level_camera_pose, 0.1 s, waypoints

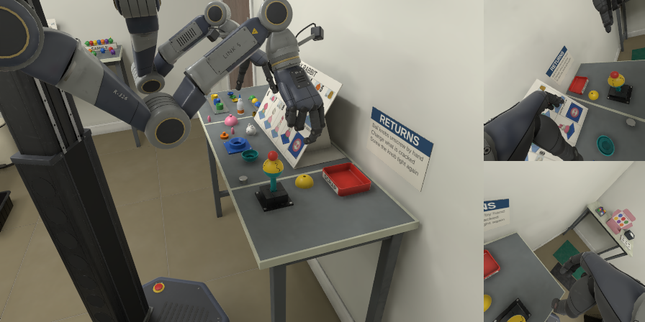R 108 339 665, -9 98 16, 52 18 -84, 49, tips 15 13 124, 24 77 125, 6 78 125, -10 40 66, -21 39 60. L 22 351 983, 0 100 -1, -93 0 36, 96, tips 15 12 123, 21 -106 124, 4 -106 125, -13 -107 122, -28 -104 102. Base. Camera 613, -3 53 85, 100 7 0
R527585416491598516552518416049t500500500i500500500m500500500r500500500l500500500 L505588496500600499407500536096t500500500i500500500m500500500r500500500l500500500 B500500500

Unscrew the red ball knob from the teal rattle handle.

R522592426493597522535523409043t500503500m500499500l500500499 L504598496500600500408500539096
